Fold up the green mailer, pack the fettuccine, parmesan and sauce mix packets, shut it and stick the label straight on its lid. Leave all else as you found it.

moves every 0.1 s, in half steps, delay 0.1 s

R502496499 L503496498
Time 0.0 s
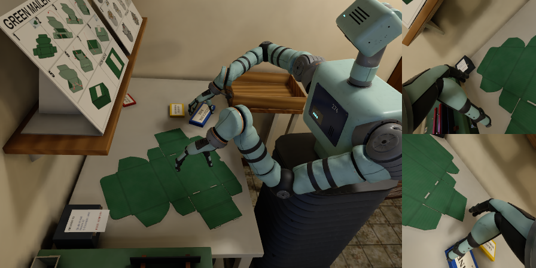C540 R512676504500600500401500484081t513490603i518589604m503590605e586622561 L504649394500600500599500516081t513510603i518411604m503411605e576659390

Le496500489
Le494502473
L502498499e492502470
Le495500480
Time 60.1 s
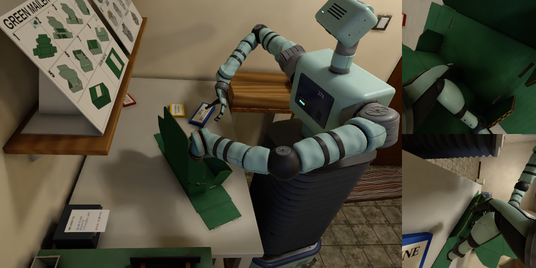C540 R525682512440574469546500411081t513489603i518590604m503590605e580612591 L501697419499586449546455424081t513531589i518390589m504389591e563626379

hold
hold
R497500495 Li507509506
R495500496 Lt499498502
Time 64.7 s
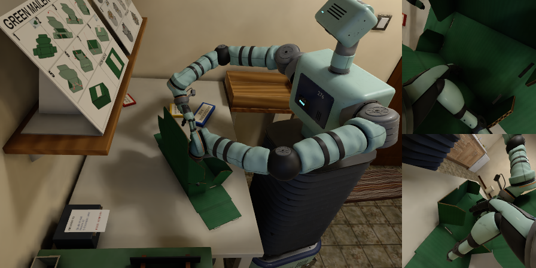C540 R497678478497599489547492412081t513489603i518590604m503591605e533625553 L501697419499586449546455423081t513531588i518390590m504389591e563626379

hold
R499500498
Li507508505
Lt500498501
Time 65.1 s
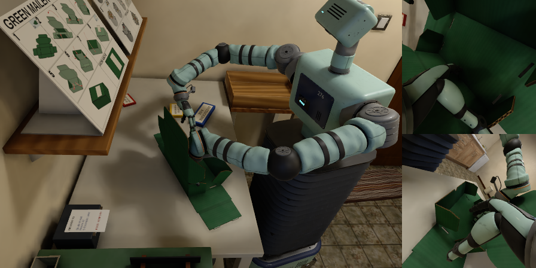C540 R497678478497599489547491412081t513489603i518590604m503591605e533625554 L501697419499586449546455423081t514531589i518390590m504389591e563626379

hold
Re501510497 Lt501498502
Re508532498
Re509546492 Lt502498502
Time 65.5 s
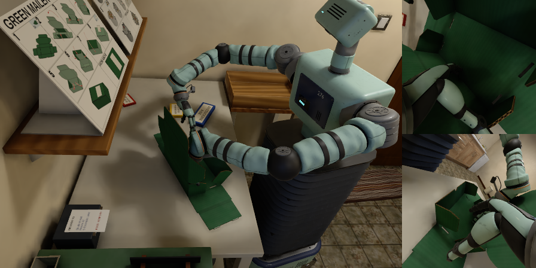C540 R497678478497599489547491412081t513489603i518590604m503591605e534628553 L501697419499586449546455423081t515531588i518390590m504389591e563626379

Re510552490 Lt501498502
Re511554487 Lt500498502
Re510546485
hold
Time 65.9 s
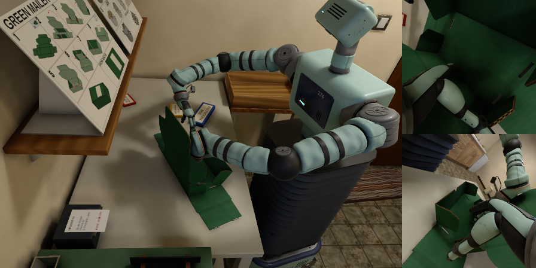C540 R497678478497599489547491412081t513489603i518590604m503591605e536639551 L501697419499586449546455423081t516531589i518390590m504389591e563626379

Lt498498502
Lt498498501
hold
hold
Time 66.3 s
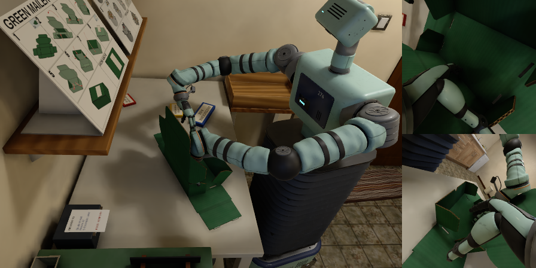C540 R497678478497599489547491412081t513489603i518590604m503591605e536639551 L501697419499586449546455423081t515531588i518390590m504389591e563626379

R506500499
R540504510506502499500 Lt500498502
R575508522510502497500
R591510527511504496500
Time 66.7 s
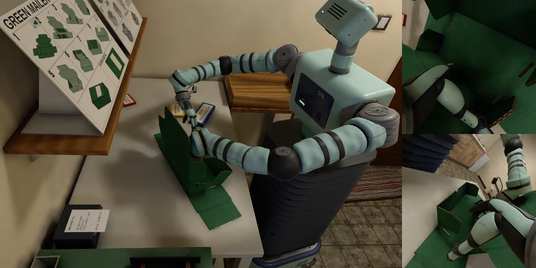C540 R503679480497600492546494412081t513489603i518590604m503591605e540639557 L501697419499586449546455423081t515532588i518390590m504389591e563626379

R590514525511504496500
R575526519510502497500
R555540512507502496500
R530556504
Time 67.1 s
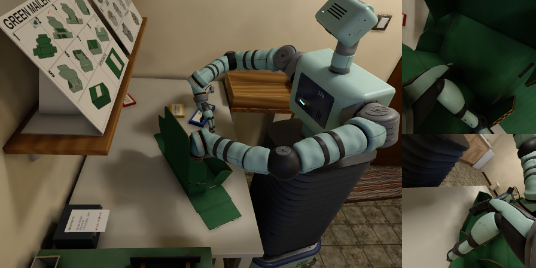C540 R521684485499600499544500410081t513489603i518590604m503591605e547639566 L501697419499586449546455423081t515531588i518390590m504389591e563626379

R505562497
R478540485502500499500
R458516475
R454498471 Lt499497502i506508506
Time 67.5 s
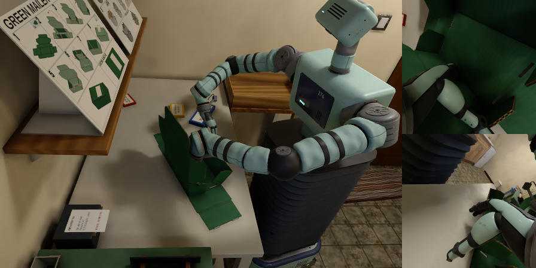C540 R520694483500600500544500410081t513489603i518590604m503591605e546645561 L501697419499586449546455423081t515531588i518390590m504389591e564626379

R457488474m500499500
R462482478
R472480486 Lt500497502
R501480513
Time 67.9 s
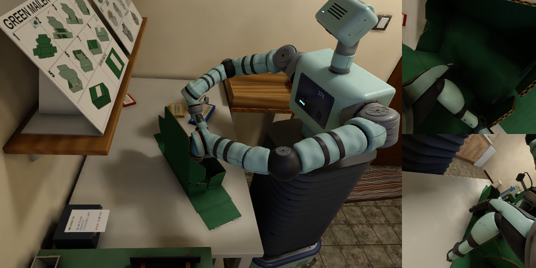C540 R512692479501600500544500410081t513489603i518590604m504590605e542644556 L501697419499586449546455423081t515532588i518390590m504389591e564626379

R524480546
R506482572 Lt501497503
R472486585 L505520493
R449490584500500500500 Li507509506
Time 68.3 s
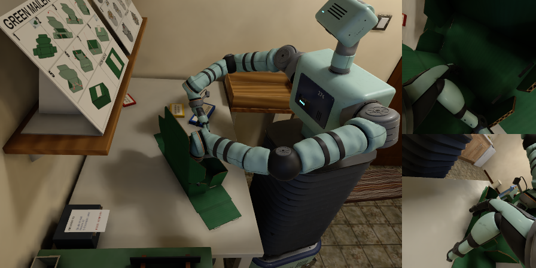C540 R512688490500600500544500410081t513489603i518590604m503590605e546638565 L501697419499586449546455423081t515532588i518390590m504389591e564626379

R436492578501504502500 Lt500497502
R424496568499510507500 Lt499497502
R415498557500514512500
R408500545501518518500 Lt500497502
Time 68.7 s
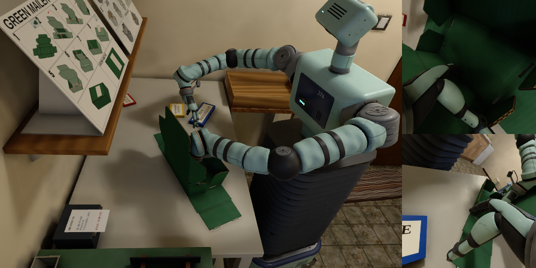C540 R496687507496600499539501408081t513489603i518590604m503590605e546636566 L501697419499586449546455423081t516532588i518390590m504389591e564626379

R405504535500522521500
R404508529500524521500 Li507508505
R411514525500524521500
R438538517500516516500 Lt500497503
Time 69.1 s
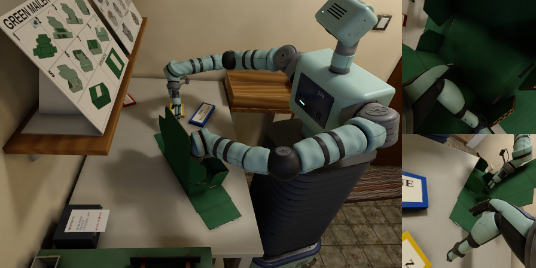C540 R476688516483599500523504403081t513489603i518590604m503590605e542638560 L501697420499586449546455423081t516532588i518390590m504389591e564626379

R469554506501508511500
R488540500
Lt499497503i507507505
hold
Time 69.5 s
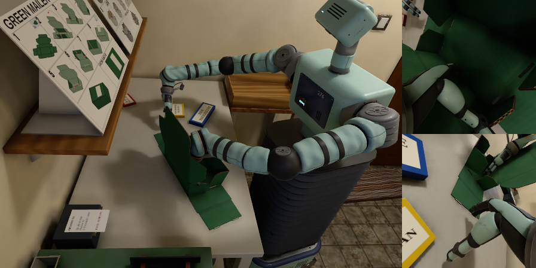C540 R469697518477597501518505402081t513489603i518590604m503590605e541642556 L501697420499586449546455423081t516531589i518390590m504389591e564626379

Lt498497502
hold
R499500498 Lt498497502
R500510496
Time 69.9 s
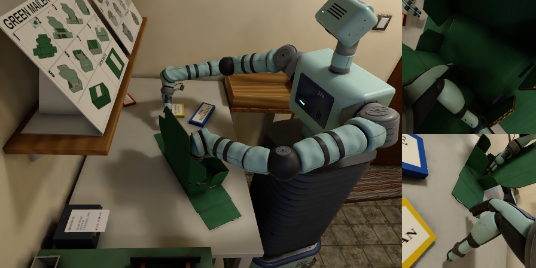C540 R469697518477597501518505402081t513489603i518590604m503590605e541642557 L501697419499586449546455423081t515531589i518390590m504389591e564626379

R502518492 Lt499497502
R504522491500502500500
R504522491 Lt500497502
R505514488
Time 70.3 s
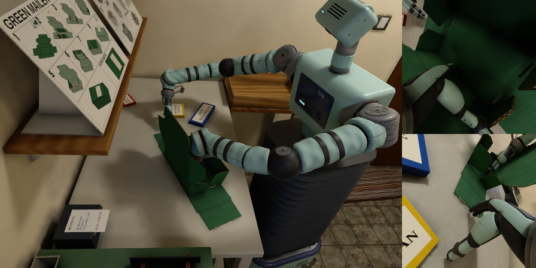C540 R469700517477597501517505402081t513489603i518590604m503590605e541644556 L501697419499586449546455423081t514531588i518390590m504389591e564626379

R505504488 Lt501497503
R507500487
R507500487
Lt500497502
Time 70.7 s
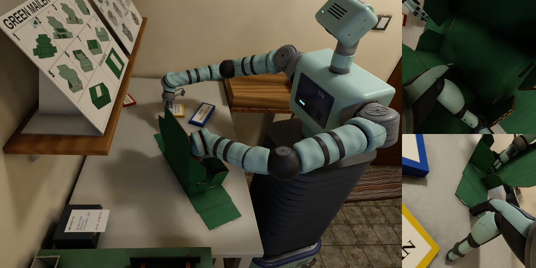C540 R471702514477597501517505402081t513489603i517587604m503590605e542645556 L501697419499586449546455423081t515531589i518390590m504389591e563626379

Ri502504499 Lt499497502
Ri502505499
Ri503506498 Lt500497502
R500500496499500498500i503507497
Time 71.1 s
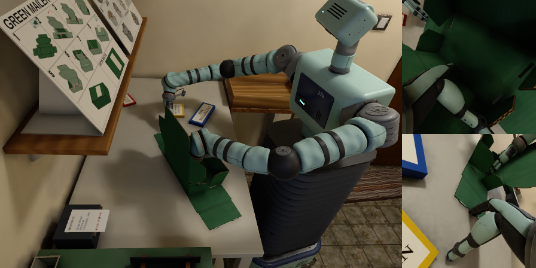C540 R471702514477597501516505401081t513489603i516586605m503590605e542645556 L501697419499586449546455423081t515531588i518390590m504389591e564626379

R502492495493498495500
R502482495486498492500i503509496 Lt499497503
R502478492480500489500 Li507507504
R505480488477500488500i503512495 Lt500497503i507506504
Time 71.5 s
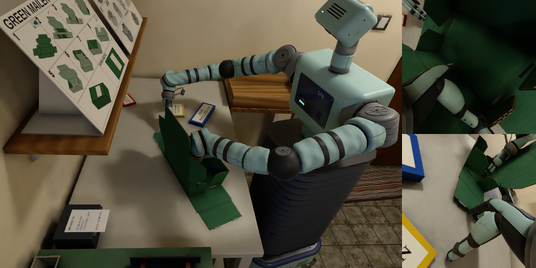C540 R471699514482598491516494402081t513489603i517583606m503590605e541645554 L501697420499586449546455423081t515531589i518391590m504389591e564626379

R507482484478500489500i503514494
R508482482480498489500i504516494 Lt499497502
R509486479481498488500i504517493
R507488480483500491500m501502500
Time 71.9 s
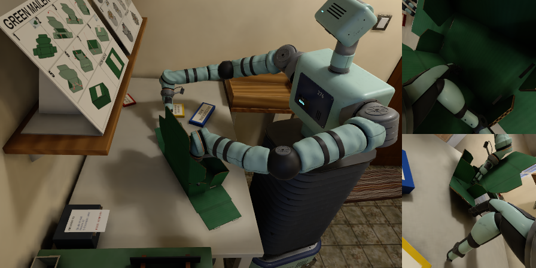C540 R473696511491597476515477404081t513489603i520593603m503589605e540646552 L501697419499586449546455423081t515531589i518390590m504389591e564626379

R506494485490500494500 Lt500497502
Ri500504498
Ri498497502m501502500
Ri497494503 Lt501497503
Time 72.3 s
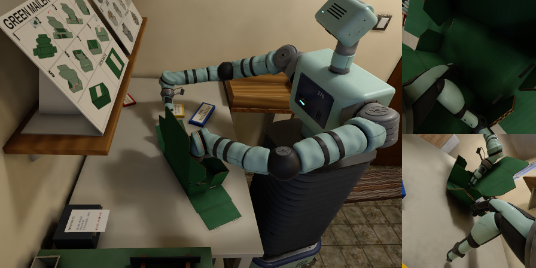C540 R473695509493595471515472405081t513489603i520597601m504590605e540646551 L501697419499586449546455423081t515531588i518390590m504389591e564626379

R498498501t500497498i498496501m500505498 Li507505505
R489492518505500504500t500492495i499504497m500511494
R482490533510500506500t500487492i500511492m500516489 Lt499497502
R479502540519500510500t500488493m500514490
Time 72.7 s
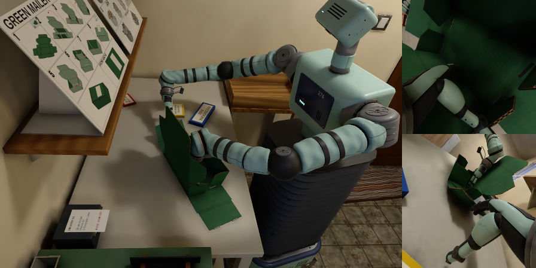C540 R471694513491596474515476404081t513482599i518597600m503600600e539644551 L501697419499586449546455423081t516531589i518390590m504389591e564626379

R481516536526498513500t499493496i500508494m500507495
R488528527529500515500t500497498m500501500
R493534516529500515500i500501500m500498502 Li506506503
R500530500523500512500 Lt500497502
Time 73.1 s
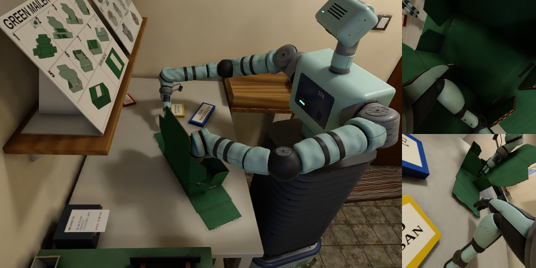C540 R468700520481598495517498401081t513475595i518605594m503606596e540644553 L501697419499586449546455423081t515531588i518390590m504389591e564626379

R506524485513500507500
R511512480500500496500
R512498477489500488500 Lt499497503
R511490478480500481500i500501499
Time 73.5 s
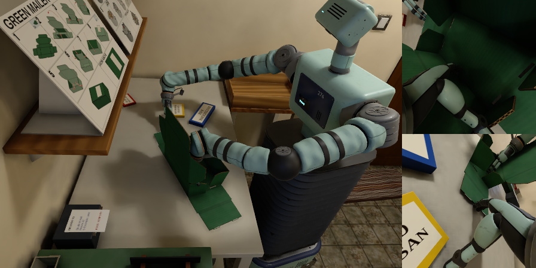C540 R470703517482598496517499401081t513475595i517599598m503604597e541646553 L501697419499586449546455423081t515532588i518390589m504389591e564626379

R510484476476498477500i501505497 Lt500497502
R511480471475498475500i502508496 Lt500497502
R514480467476498477500i503512494m501505498
R514476464476496477500i503513493 Li507501502
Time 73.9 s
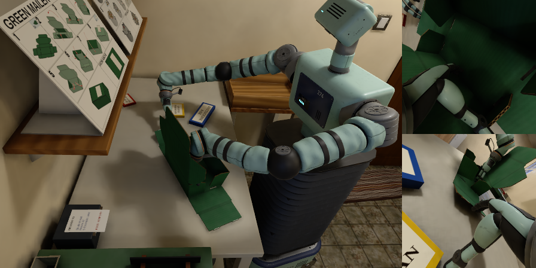C540 R472700514497598480515480403081t513475595i516595599m503601598e537645548 L501697420499586449546455423081t515531588i518394591m504389591e564626379

R517470461478496478500i503511493m501505498 Lt501497502i507500502
R519464460483496482500
R518464462488498486500e507516496 Lt502497502i507500501
R511476478493498492500i500501499m500499500e506516499
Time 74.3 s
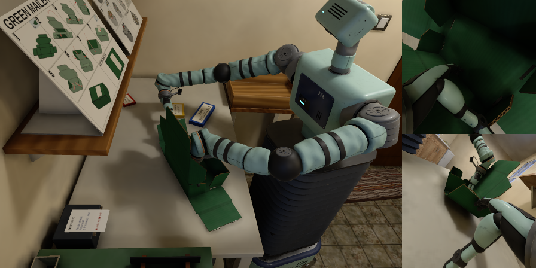C540 R477692504512592464513463408081t513475595i519608592m504606595e535646542 L501697419499586449546455423081t515531588i518392592m504389591e564626378

R505490493498498497500i500500501e501504497 Li507500500
Ri500499501 Li507499500
Ri500499501 Lt501498502
Ri500499501m500499501 Li507499499
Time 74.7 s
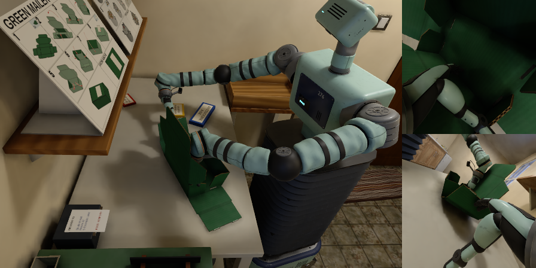C540 R477691503514592463513461409081t513474594i518606593m504605596e535646542 L501697419499586449545455423081t516531588i518392591m504389591e564626378

Ri500499501 Li507498499
Li507498499
Ri500499500e496492505
Ri500499500e496486509 Li507497499
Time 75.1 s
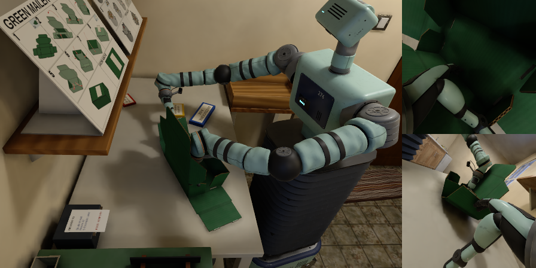C540 R478691503514592463513461409081t513475595i518604595m504604597e535645543 L501697419499586449546455423081t516531589i518392591m504389591e564626378

R497498499 Li507497498
Rm500501499
Re498494504 Li507497497
Li507496497
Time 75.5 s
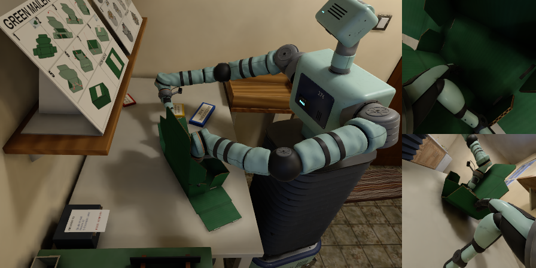C540 R477691503514592463513461409081t513475595i518604595m504603596e535644544 L501697419499586449546455423081t516531589i518391590m504389591e564626378

R500500500
hold
R503498498500502500500t500497497i500503498m500505497 Lt500498501
R525486488504514495500t500494494i500506495m500509493e538522552 Li507496498
